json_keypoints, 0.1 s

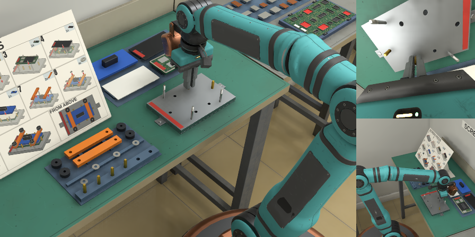R 446 -9 34, 0 0 -100, 0 100 0, 7. Camera -451 742 984, 57 -46 -68, -58 -81 6
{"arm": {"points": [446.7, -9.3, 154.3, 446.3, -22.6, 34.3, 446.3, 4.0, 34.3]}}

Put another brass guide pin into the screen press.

{"arm": {"points": [446.7, -9.4, 147.5, 446.7, -19.3, 27.5, 446.7, 0.7, 27.5]}}
